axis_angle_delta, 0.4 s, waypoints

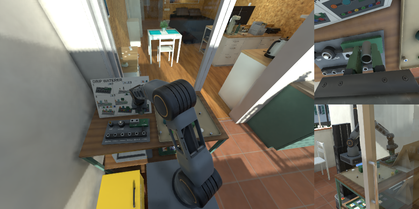R 508 211 119, 11 -1 -99, -7 -100 0, 21. Base. Head -7 47. Camera 19 157 693, 68 -8 -73, -12 -99 0

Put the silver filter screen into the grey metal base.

position: -2.6 13.3 -0.4; rotation: 0.24 0.32 0.92 1.0; gripper: 0.0
base: 0.0 0.0 0.0
